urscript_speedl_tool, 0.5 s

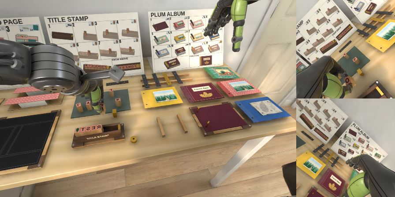R 200 138 391, 0 100 0, -28 0 96, 96, tips 15 -12 123, 21 106 124, 4 106 125, -13 107 122, -28 104 102. L -153 318 311, 0 100 0, 7 0 -100, 7, tips 15 -31 124, 16 -60 125, 6 -45 63, -10 -43 56, -22 -42 51. Base. Camera 416, 0 68 73, 100 0 0

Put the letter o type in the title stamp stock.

speedl(in_tool([0.000, 0.000, 0.000, 0.00, 0.00, 0.00]), a=5) # right
rq_move(0) # right
set_thumb([0.000, 0.000, 0.000]) # right
set_index([0.000, 0.000, 0.000]) # right
set_middle([0.000, 0.000, 0.000]) # right
set_ring([0.000, 0.000, 0.000]) # right
set_little([0.000, 0.000, 0.000]) # right
speedl(in_tool([0.021, 0.082, 0.029, 0.01, 0.01, -0.21]), a=5) # left
rq_move(255) # left
set_thumb([0.000, 0.000, 0.000]) # left
set_index([0.000, 0.000, 0.000]) # left
set_middle([0.000, 0.000, 0.000]) # left
set_ring([0.000, 0.000, 0.000]) # left
set_little([0.000, 0.000, 0.000]) # left
set_base([0.000, 0.000, 0.000])
